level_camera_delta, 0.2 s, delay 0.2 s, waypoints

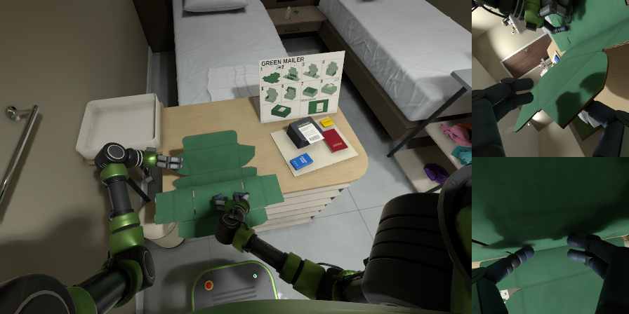R -33 853 343, -33 66 67, -93 -12 -34, 46, tips 0 -32 129, 12 31 130, -12 31 131. L -195 691 407, 96 27 4, -24 78 57, 46, tips 0 32 129, 12 -31 131, -12 -31 131. Base. Head -10 58. Camera 864, 0 85 53, 100 0 0

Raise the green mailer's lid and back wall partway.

R502502500498499501505t500495503i500501501m500500500 L440540560508489502499t500500500i500500500m500500500 B500500500 E501500
